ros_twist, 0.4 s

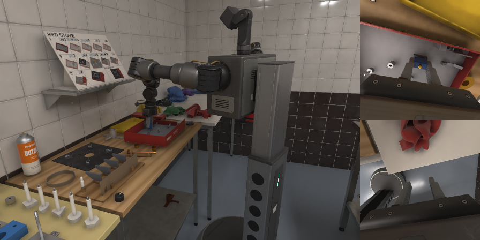R 403 -381 133, 16 -6 -99, 39 -91 12, 45. L 596 162 51, 8 4 -100, 40 -92 -1, 31. Camera -501 1033 513, 66 -69 -30, -73 -68 -2

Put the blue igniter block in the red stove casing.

right_twist: {linear: {x: -0.001, y: 0.000, z: 0.000}, angular: {x: 0.00, y: 0.00, z: 0.00}}
right_gripper: {position: 0.045}
left_twist: {linear: {x: -0.004, y: 0.007, z: -0.005}, angular: {x: 0.00, y: 0.00, z: 0.00}}
left_gripper: {position: 0.000}
